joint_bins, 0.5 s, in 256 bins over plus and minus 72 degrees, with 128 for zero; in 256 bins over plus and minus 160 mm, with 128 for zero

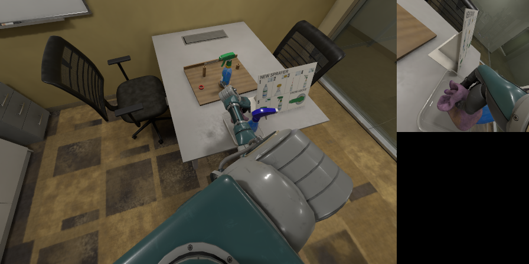R joints 6 23 21 76 -24 -88 84, 372 -569 146, -5 -9 -99, -32 -94 10, 19, tips 10 14 124, 21 47 125, 6 50 127, -12 49 122, -28 87 110. Torso joints 900. Base. Head -37 62. Camera 104 -44 852, 37 -28 -88, -60 -80 0

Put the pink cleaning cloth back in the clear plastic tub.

130 125 126 107 124 145 139 11 128 128 128 128 128 128 128 128 128 128 128 128 128 128 128 128 128 128 128 128 128
